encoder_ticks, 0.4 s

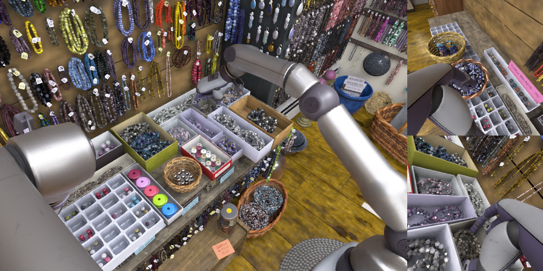R joints 1 58 38 5 55 -50, 723 -260 42, 4 -4 -100, 76 65 0, 24, tips 15 17 137, 25 83 138, 5 32 81, -11 29 72. L joints 3 15 74 144 -64 -83, 558 339 256, 42 -36 -83, -12 -93 34, 106, tips 17 12 136, 28 -115 137, 5 -116 138, -18 -116 134. Camera 186 335 725, 47 -51 -72, -70 -71 5
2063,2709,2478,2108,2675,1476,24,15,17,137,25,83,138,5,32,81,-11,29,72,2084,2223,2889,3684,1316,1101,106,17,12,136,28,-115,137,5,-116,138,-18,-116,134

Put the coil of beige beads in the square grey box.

2064,2712,2463,2114,2687,1475,9,19,40,133,23,61,133,5,32,80,-11,28,71,2084,2223,2890,3684,1316,1101,106,17,12,136,28,-115,137,5,-116,138,-18,-116,134
